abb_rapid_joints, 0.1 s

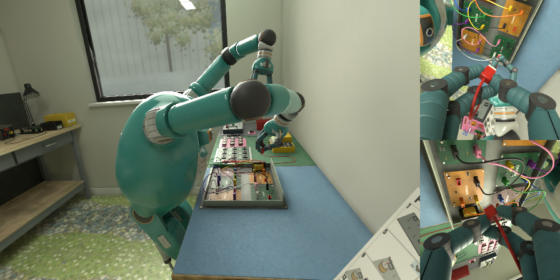R joints 115 62 -90 103 -42 67 50, 399 -42 189, -37 44 -82, -93 -15 34, 0, tips 0 -7 143, 12 15 147, -12 -3 141. L joints 149 61 -98 94 -32 85 74, 393 49 393, -18 -29 -94, 95 20 -24, 0, tips 0 7 143, 12 -15 148, -12 3 142. Torso joints 437. Base. Camera 305 -937 501, -13 95 -28, 99 11 -8
T_ROB_R: MoveAbsJ [114.8,61.5,-89.6,103.4,-42.2,67.2,50.2], vmax, fine, tool0;
T_ROB_R: g_MoveTo 0.0;
T_ROB_R: Set_thumb [0.0,-7.1,143.2];
T_ROB_R: Set_index [11.5,14.9,146.8];
T_ROB_R: Set_middle [-11.5,-3.4,141.4];
T_ROB_L: MoveAbsJ [149.4,61.3,-97.8,93.9,-32.2,85.1,73.7], vmax, fine, tool0;
T_ROB_L: g_MoveTo 0.0;
T_ROB_L: Set_thumb [0.0,6.9,143.4];
T_ROB_L: Set_index [11.5,-14.9,148.0];
T_ROB_L: Set_middle [-11.5,3.2,141.7];
Set_torso [437.4];
Set_base [0.0,0.0,0.0];

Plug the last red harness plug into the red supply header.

T_ROB_R: MoveAbsJ [114.1,57.5,-89.4,97.4,-44.0,78.3,38.9], vmax, fine, tool0;
T_ROB_R: Set_thumb [0.0,19.4,125.8];
T_ROB_R: Set_index [11.5,-14.0,132.3];
T_ROB_R: Set_middle [-11.5,-16.2,133.2];
T_ROB_L: MoveAbsJ [142.8,63.4,-95.3,99.8,-37.4,81.9,59.3], vmax, fine, tool0;
T_ROB_L: Set_thumb [0.0,-20.3,125.3];
T_ROB_L: Set_index [11.5,16.1,132.3];
T_ROB_L: Set_middle [-11.5,16.2,133.5];
Set_base [0.1,0.0,0.0];
